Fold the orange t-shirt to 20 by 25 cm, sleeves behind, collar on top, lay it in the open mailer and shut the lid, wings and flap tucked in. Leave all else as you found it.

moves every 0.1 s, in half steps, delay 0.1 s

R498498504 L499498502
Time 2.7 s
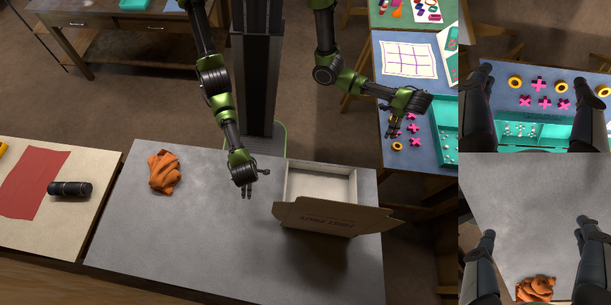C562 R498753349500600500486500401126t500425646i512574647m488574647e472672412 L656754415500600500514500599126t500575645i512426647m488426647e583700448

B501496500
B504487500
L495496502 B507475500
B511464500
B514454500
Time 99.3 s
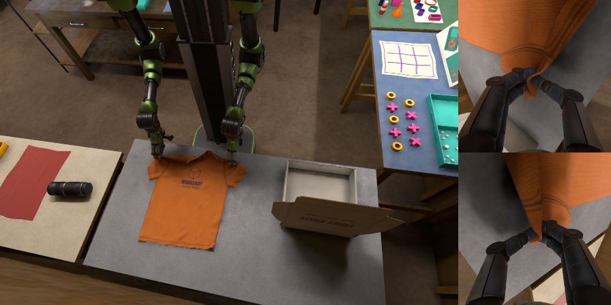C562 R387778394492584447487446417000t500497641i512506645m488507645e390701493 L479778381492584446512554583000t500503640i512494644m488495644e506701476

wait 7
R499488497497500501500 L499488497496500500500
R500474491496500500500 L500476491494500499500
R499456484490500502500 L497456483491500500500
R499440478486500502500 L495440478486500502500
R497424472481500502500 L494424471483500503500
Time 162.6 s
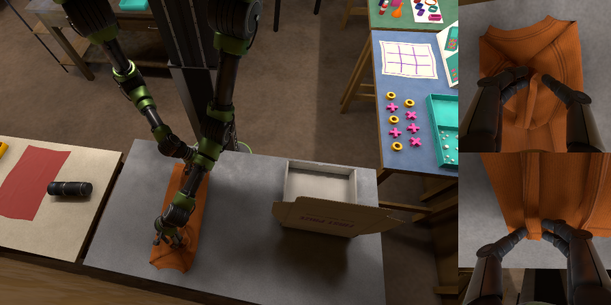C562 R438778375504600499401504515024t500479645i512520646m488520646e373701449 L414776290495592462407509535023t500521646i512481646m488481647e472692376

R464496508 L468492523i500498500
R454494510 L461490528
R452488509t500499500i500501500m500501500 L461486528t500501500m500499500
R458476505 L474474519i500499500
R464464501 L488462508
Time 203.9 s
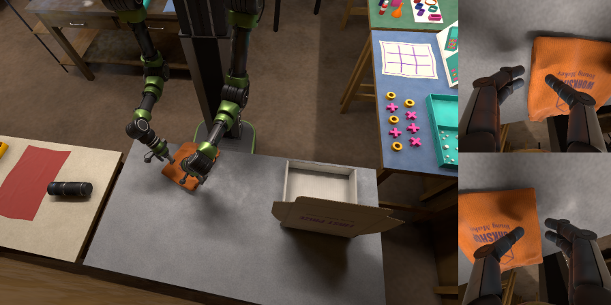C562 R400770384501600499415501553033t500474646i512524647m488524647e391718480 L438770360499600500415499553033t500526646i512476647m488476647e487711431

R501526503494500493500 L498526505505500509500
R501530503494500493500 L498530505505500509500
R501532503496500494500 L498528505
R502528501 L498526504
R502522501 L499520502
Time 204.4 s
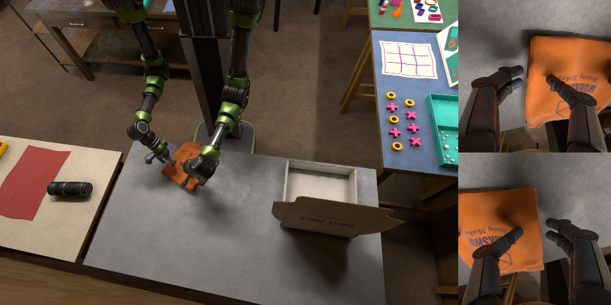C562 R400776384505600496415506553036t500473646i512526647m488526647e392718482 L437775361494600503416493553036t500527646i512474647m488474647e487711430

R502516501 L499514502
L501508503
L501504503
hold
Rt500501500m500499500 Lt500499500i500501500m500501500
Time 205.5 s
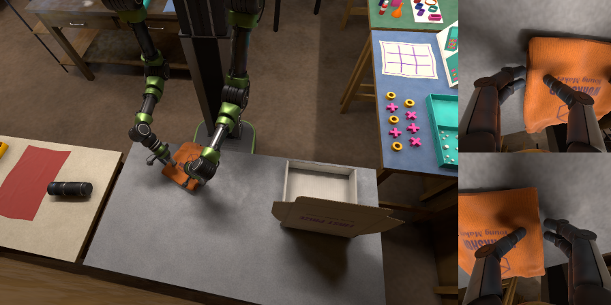C562 R401779384506600496416507553024t500480644i512521645m488520646e392718482 L437778361494600503416493553023t500520644i512480646m488479645e487711430

Rt500510497i500492498m500491498 Lt500489496i500509498m500509498
Rt500515494i500488497m500488496 L499500502t500487495i500511497m500511497
Rt500517493i500486496m500486495 Lt500486494i500513496m500512496
R502500501t500510496m500491497 Lt500492497i500508498m500507498
Rt500503501i500496500m500496500 L499498502t500497500i500504500m500503500
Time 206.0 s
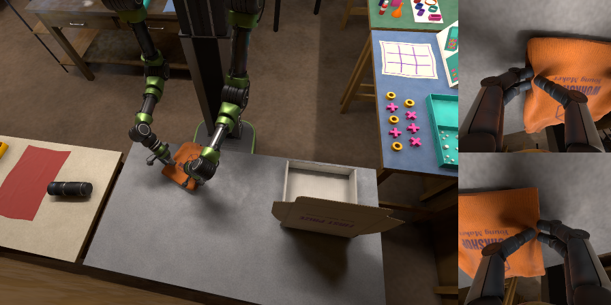C562 R401778384506600496416507553000t500495639i512510643m488508643e392718482 L437778361494600503416493553000t500507640i512491643m488490643e487711430

Rt500501501i500498500 Lm500503500
R502498501t500501501i500498500m500497500
Rt500504499i500496499m500494499 L498500504t500491497i500508497m500508498
R503498499t500504499m500495498
Rt500510496i500491497m500490496 Lt500484492i500514494m500514494
Ri500490496m500489495 Li500515494
R502500501i500491497m500490496 Lm500513494
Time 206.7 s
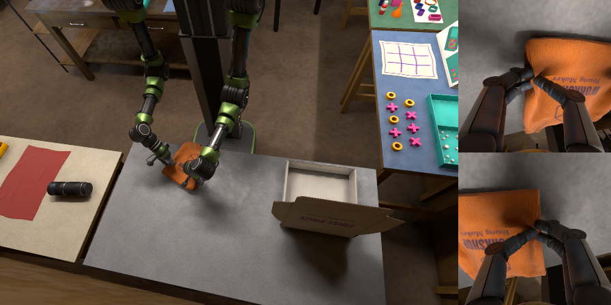C562 R401778384506600496416507553000t500495641i512508644m488508645e392718481 L436778361494600503416493553000t500506641i512492644m488492644e487711430

Rt500516491i500486494m500485493 L499498502t500483491i500515493m500515493
Rt500517490i500485493m500483492 Lt500482490i500516492m500516493
Rt500518490i500484493 L498498504
R502498501
Ri500484492
Rt500518489m500483491 Lm500516492
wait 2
R500494500497500501500 L502494501497498501500
R499488497494498504500 L502488501494496504500
R498476495489496506500 L501478498489494506500
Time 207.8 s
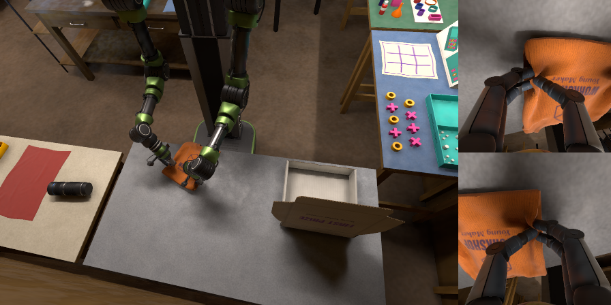C562 R401778383506600496416507553000t500496641i512507645m488507645e392718481 L436778362494600503416493553000t500505641i512493644m488492644e487711430

R498468490485494509500 L501470498485494509500
R497460488482494511500 L502460496482492511500
R496454485478492514500 L502454496479490512500
R497450483476492513500 L505452498476486513500
R499448484475490513500 L509450500475486513500
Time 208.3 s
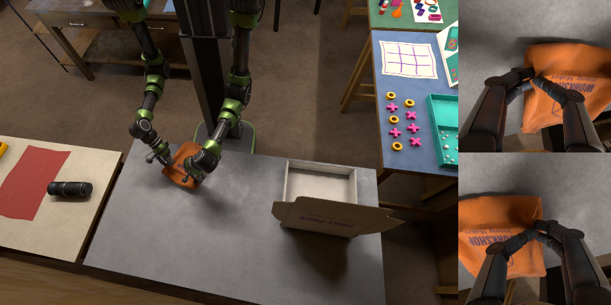C562 R401772381500599486413507549000t500496641i512507644m488507645e392718484 L436772361488599492413493549000t500505641i512493644m488492644e490714437

R501446483474490510500 L511448500475484513500
R503446484475488511500 L511446500475484511500
R505446485475488511500 L510446502475484511500
R503448484475488511500 L510448502474486510500
R503448484474488510500 L510448502474486510500
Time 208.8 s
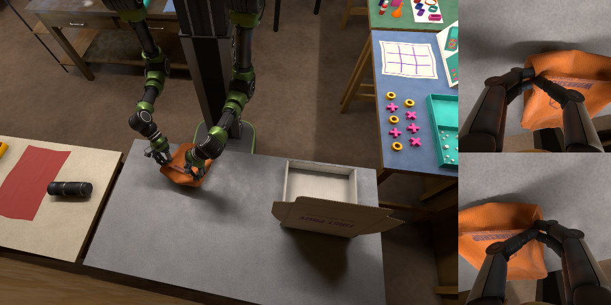C562 R400761377493595468409507541000t500496641i512507644m488507645e392718488 L438761360481595474409494541000t500505641i512493644m488492644e495717448

R503448484475488511500 L512448503475484511500i500516492
R507446485476488509500 L514444504476484509500
R509442484477488507500 L515442505477484507500
R512440483478486505500 L517442506478482505500
R514440484478486505500 L519440506478482505500
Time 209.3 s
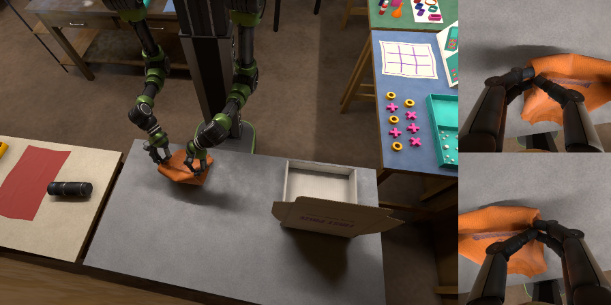C562 R401750373490587452406507532000t500496641i512507644m488507645e392718490 L440750360479587456405494532000t500505641i512493644m488492644e498718458

R514440484478484505500 L519440506478482505500
R514440484480484506500 L519440506480482506500
R511444485480486504500 L516446507480484504500
R511450485483488503500 L515450507482484505500
R509460489486490502500 L513460506485488504500
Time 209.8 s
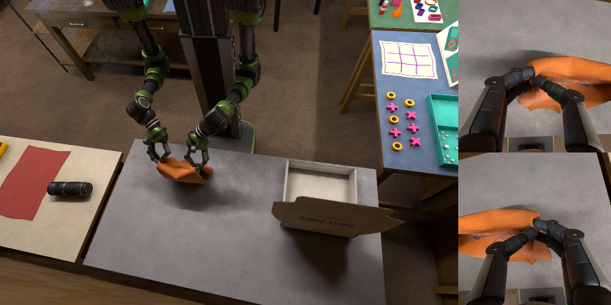C562 R404738369493579439402507521000t500496641i512507644m488507645e392718490 L444738360482579441402494521000t500505641i512493644m488492644e502718467

R506470492490492502500 L509470504489490504500
R503482497 L507482503493494501500
R502490501497498501500
hold
hold
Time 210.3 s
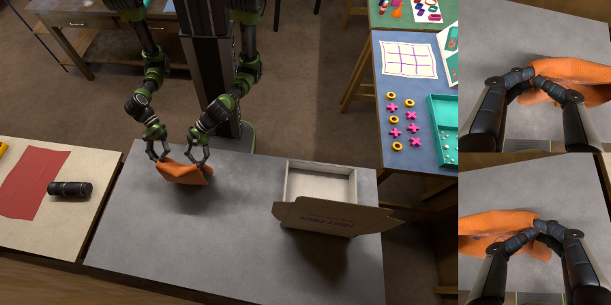C562 R405732367495574433401507515000t500496641i512507644m488507645e392718489 L446732360485574434401493515000t500505641i512493644m488492644e503718470

hold
hold
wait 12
R500500500 L499498502
R499500493 L498500495
R498502486 L498502486
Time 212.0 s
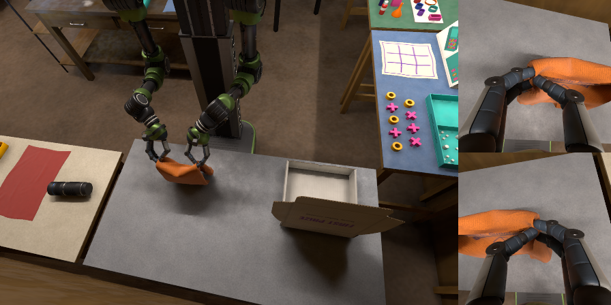C562 R405732367495574433401507515000t500496641i512507644m488507645e392718489 L446732360485574434401493515000t500505641i512493644m488492644e503718471

R495504472 L497506472
R494508460 L496508461
R493512448 L492512450
R493514444 L491512443
R492518441 L492518439502500501500
